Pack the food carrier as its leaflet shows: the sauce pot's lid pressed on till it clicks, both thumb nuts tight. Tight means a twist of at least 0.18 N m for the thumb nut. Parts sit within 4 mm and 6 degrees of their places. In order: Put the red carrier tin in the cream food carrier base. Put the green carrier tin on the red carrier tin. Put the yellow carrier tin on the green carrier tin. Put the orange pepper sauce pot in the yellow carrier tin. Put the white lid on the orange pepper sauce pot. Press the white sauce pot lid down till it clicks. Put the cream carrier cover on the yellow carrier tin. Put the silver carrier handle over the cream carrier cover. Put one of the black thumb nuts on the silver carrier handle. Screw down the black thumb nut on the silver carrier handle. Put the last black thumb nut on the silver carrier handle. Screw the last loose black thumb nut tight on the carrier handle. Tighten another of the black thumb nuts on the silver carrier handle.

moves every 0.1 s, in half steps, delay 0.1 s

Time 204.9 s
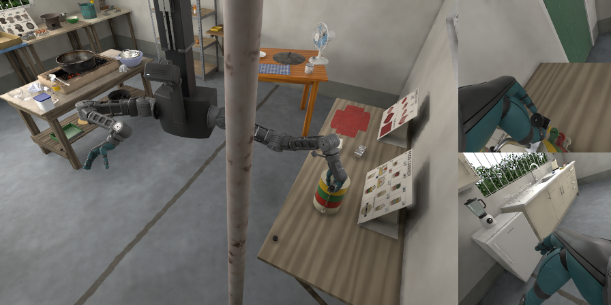C542 R329734484498556417401513511096t515488623i521606624m504606625r487607622e286710576 L616749466500600502454499589017t515476624i515431626m507456568r490459561e560745548

Lt501487498i501513498
Lt498489498i502512498r500500501
Li502511497m500500501
Lt497490498i503511497
Lt497489498i504512497
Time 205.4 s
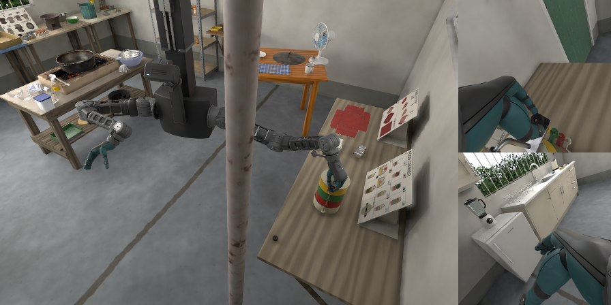C542 R329734484498556417401513511096t515488623i521606624m504606625r487607622e286710576 L616749465500600502454499589011t514471624i516435626m507456570r490459562e560745548

Lt496488498i504512497
Lt496487498i504512497
Lt497486498i503513497
Lt498485498i502513497r500500501
Li501513497
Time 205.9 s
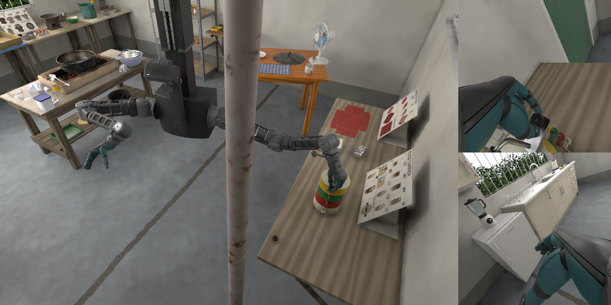C542 R329734484498556417401513511096t515488623i521606624m504606625r487607622e286710576 L616749466500600502454499589006t504469625i525439626m507456570r490459562e560745548

Lt497496499i503502499
Lt497499500i504499500
Lt496501500i504497500
Lt499502500i502496500
Lt505505500i496493500
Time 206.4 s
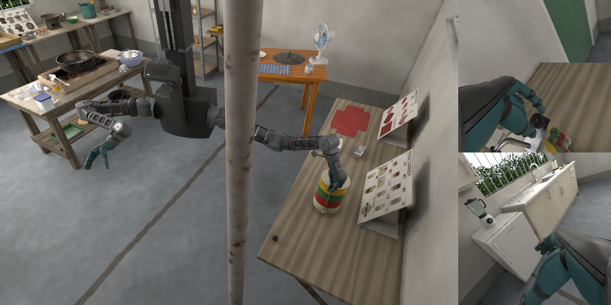C542 R329734484498556417401513511096t515488623i521606624m504606625r487607622e286710576 L616749466500600502454499589007t499469625i531438626m507456570r490459563e560745548

Lt512507500i489492500
Lt514507499i486494500
Lt511502499i490499500
Lt505496499i495505499
Lt502490498i499511498
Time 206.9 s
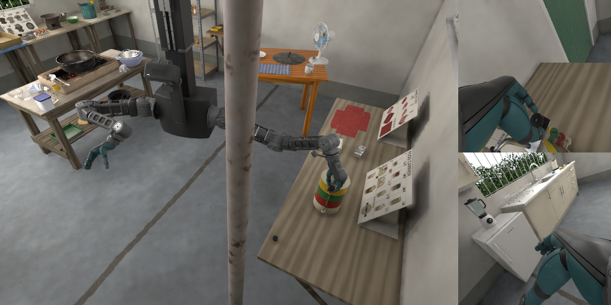C542 R329734484498556417401513511096t515488623i521606624m504606625r487607622e286710576 L616749466500600502454499589013t515472624i516433625m507456570r490459563e560745548

Lt501488498i501513498
Lt499490498i502512498
Lt498490498
Lt496489498i503511497
Li504512497
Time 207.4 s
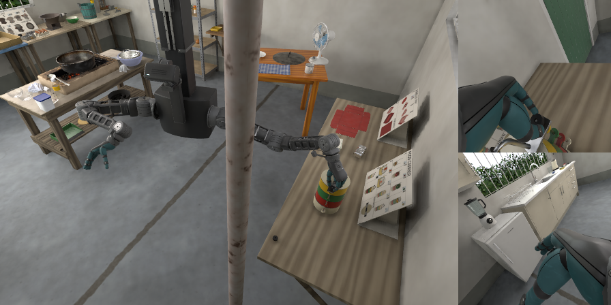C542 R329734484498556417401513511096t515488623i521606624m504606625r487607622e286710576 L616749465500600502454499589011t513471625i518436626m507456570r490459563e560745548

Lt496487498i505512497
Lt496486498i504513497
Lt497486498i503513497
Lt499486498i501513497
Lt500486498
